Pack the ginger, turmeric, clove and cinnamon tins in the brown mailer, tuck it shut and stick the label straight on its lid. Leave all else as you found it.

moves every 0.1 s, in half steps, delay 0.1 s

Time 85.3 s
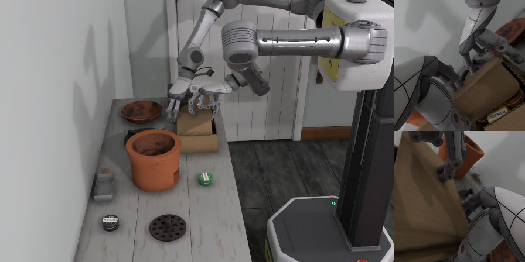C531 R481708631496600492448491415093t510496634i526606635m507606635r489543571e532611715 L503696612469593480594533507057t513485634i526412635m507412635r489456571e532607550

L506502490525508488500t498510500i500489500m500491500e508502454
R501496495 L506500490522506485500t499509499i500490499e508498458
R491482496i501497500 L506496494514504480500i499496500e507488480
R483464498i501498500 L508494498506502478500t500501500i500501500e503482498
R488440503501502502500i500501500 L509494499502500480500t500498500e500480504
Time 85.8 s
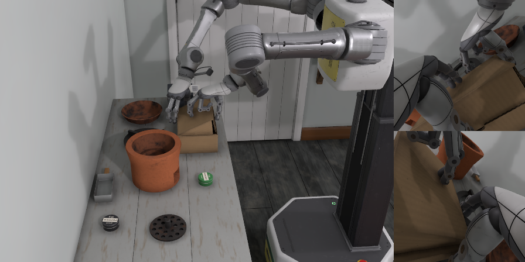C531 R480706631496600492448491415092t510496634i526604636m507606635r489543571e532610715 L505696611481598498598519507083t510499634i526399635m507401635r489456571e535604537

R503434517498506504500i499502500 L511502498503500485500i500502500e498490513
R533452548492510507500 L514516496i500502500m500503500e495508519
R553478576489514509500 L515530498t500499500i500503500e491524521
R562488587487516510500 L513536499m500505501e491530524
R563490586487518510500 L511534498m500506501e491524524
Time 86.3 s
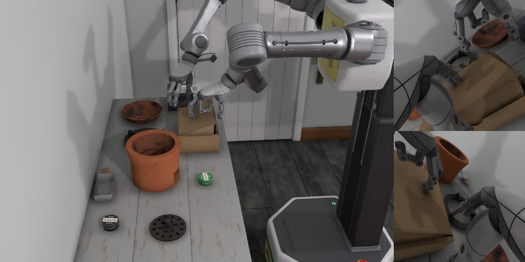C531 R485694643489599487442483420093t510496634i526605636m507606635r489543571e542597730 L508698612491600500599509507082t511497634i526401635m507398635r489456571e535605535

R564492583487518510500 L508530498m500507501
R565490580488516511500 L505524497
R565490580487516510500 Li500499500m500507500
R562490580487516510500
R559490579487516510500 Lm500508501
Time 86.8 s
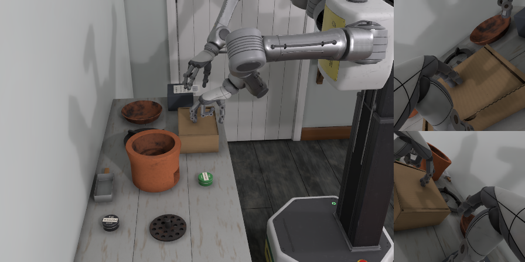C531 R499691664478595479433469432093t510496634i526605636m507606635r489543571e559597750 L508702612489599499599511507081t511497634i526402635m507399635r489456571e535607536

R553492568489516509500e614534573
R543494551491512508500e587520547 Li500499500m501509501
R529496527494506506500
R516500507 L504514495m501510501
hold
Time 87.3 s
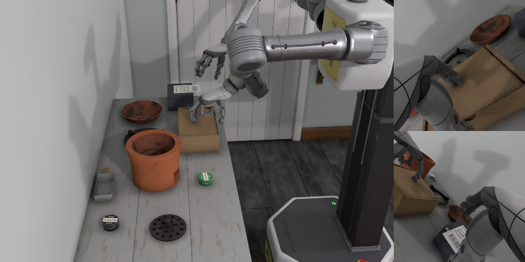C531 R510688683467591474429458444093t510496634i526605636m507606635r489543571e583603765 L508702612489599499599511507081t511497634i526401636m507399635r489456571e535608536

Lm500510501
Lm500510501
Lm500511502
R505500488500502500500e493488495
Re485478490
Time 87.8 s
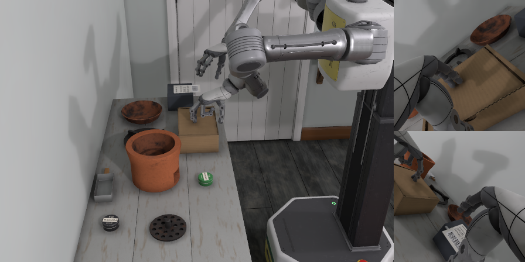C531 R511688683467591473429458444093t510496634i526605636m507606635r489543571e584603766 L508702612489599499599511507081t511497634i526401636m507400635r489456571e534607536

R503498489e480472486
Re479470484 Lm501512501
R502500492e479468484
R501500495e477468481 Lm500511500
R501500495502500499500e475466477 Lm500512500
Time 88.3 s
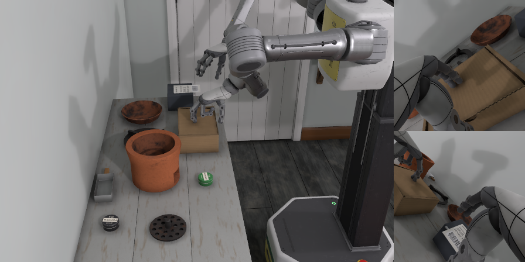C531 R511688683467590473429457444093t510496634i526605636m507606635r489543571e578595761 L508702612488599499599512507080t511497634i526401636m507400636r489456571e534607536

R502502496e471464473
Re474470476
R501500495
hold
hold
